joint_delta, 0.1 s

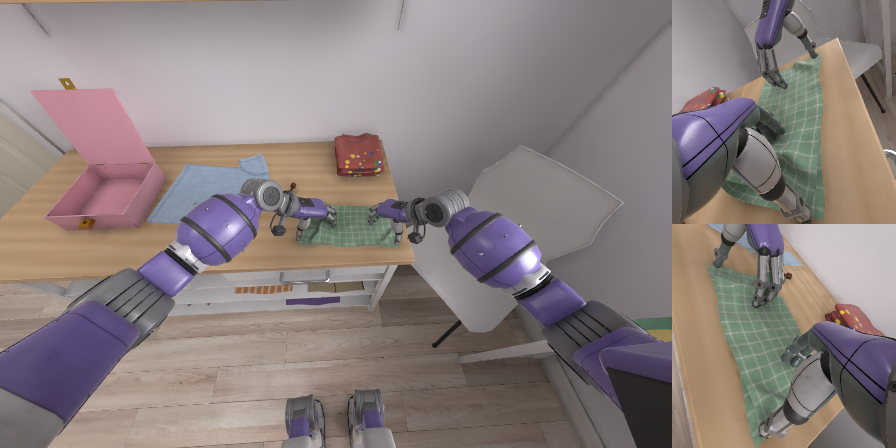R joints 43 37 -30 95 49 -54 -13, 506 -178 755, 2 1 -100, 79 61 2, 80, tips 15 -3 124, 21 92 126, 4 92 125, -12 91 122. L joints 64 22 -52 76 64 -56 -37, 524 18 755, 1 -2 -100, -37 93 -2, 94, tips 15 11 123, 21 -98 125, 4 -98 125, -12 -99 121. Torso joints 436. Base. Head -5 55. Camera 156 -6 1308, 57 -5 -82, -9 -100 0

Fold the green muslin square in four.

R501499500498501501499472t501521501i499491501m500495499r500497500 L500499500498501500498471t500474504i500513502m500507500r500507500 B500500500
